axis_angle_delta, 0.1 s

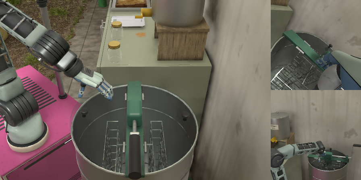R 665 68 1040, 0 1 -100, 69 73 1, 81, tips 13 -10 103, 18 89 104, 3 90 105, -11 90 102, -24 88 86. Camera 1245 -325 1591, -56 56 -61, 71 70 0

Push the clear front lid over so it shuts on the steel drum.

position: -2.1 -2.4 2.0; rotation: -0.86 0.48 0.19 0.3; thumb: 0.0 0.0 0.0
